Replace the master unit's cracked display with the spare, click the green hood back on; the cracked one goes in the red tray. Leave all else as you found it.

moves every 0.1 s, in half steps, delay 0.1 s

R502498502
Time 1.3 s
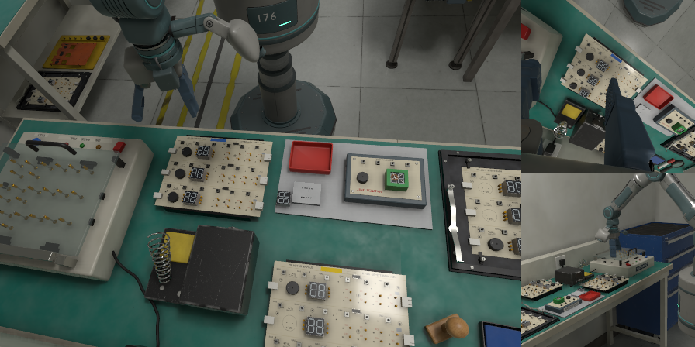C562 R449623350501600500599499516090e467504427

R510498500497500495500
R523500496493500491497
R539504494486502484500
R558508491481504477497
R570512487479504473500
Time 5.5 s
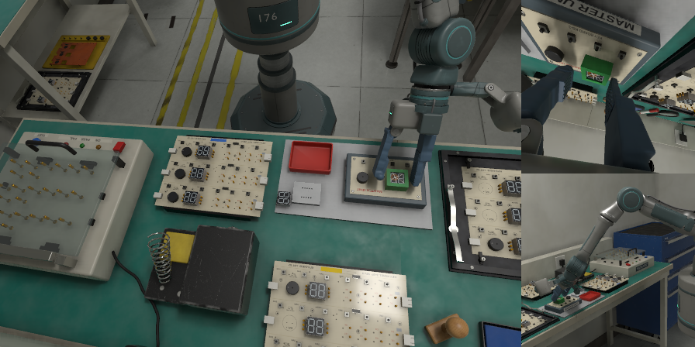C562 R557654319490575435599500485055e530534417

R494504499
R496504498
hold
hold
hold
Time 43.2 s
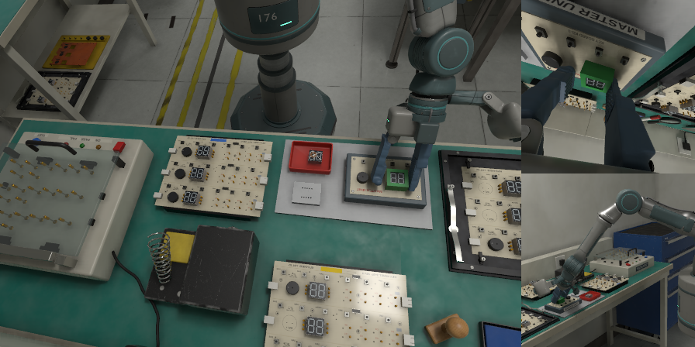C562 R556657318491579440599500485052e529536415

R502484504
R503470506
R501458510500500500506
R500440520
R499428530500500500513
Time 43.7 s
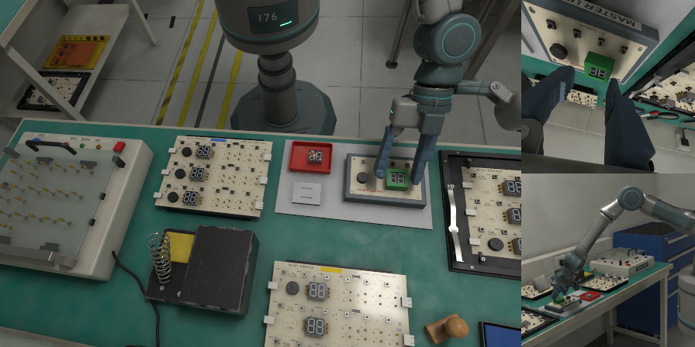C562 R557650319491579440599501485058e529532417

R499426534
R497436532
R498452524
R498468516
R497484508
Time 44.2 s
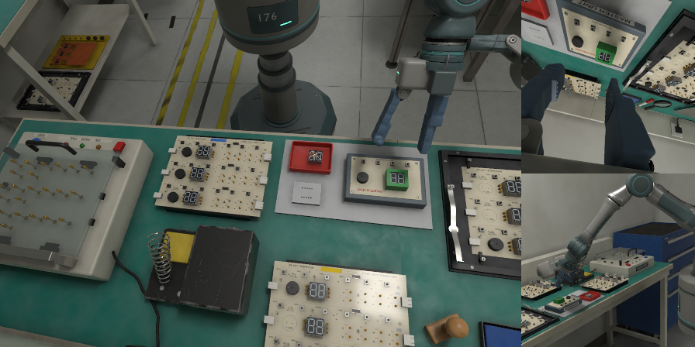C562 R557634327491579440599500485066e526518425

R498492502500502498503
hold
R498498502500500500500
hold
hold
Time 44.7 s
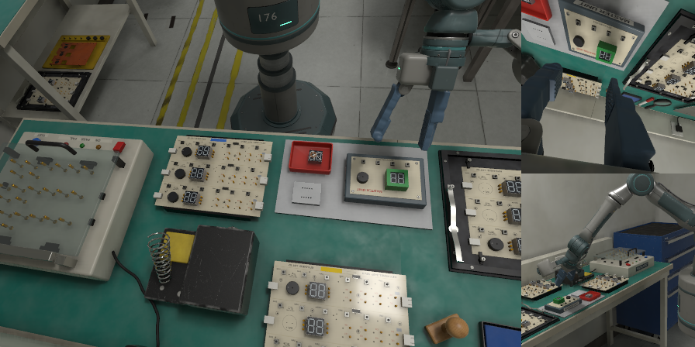C562 R557633327491579440599500485069e526517426

hold
hold
hold
hold
hold
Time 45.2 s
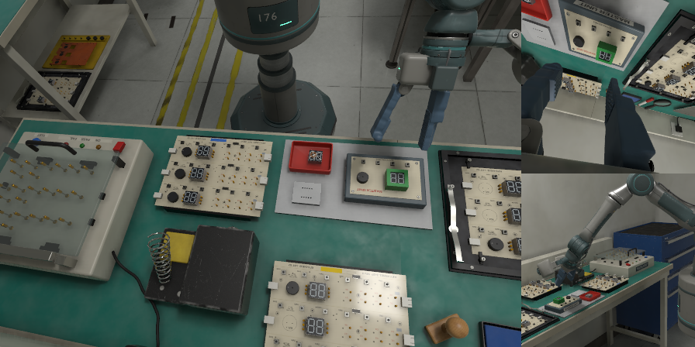C562 R557633327491579440599500485069e526517426

hold
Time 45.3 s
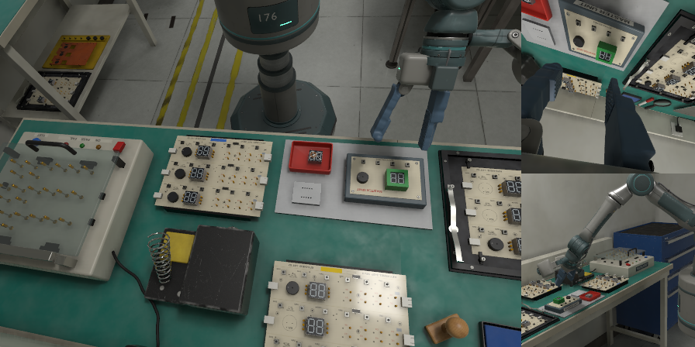C562 R557633327491579440599500485069e526517426

hold
hold
hold
hold
hold
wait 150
done
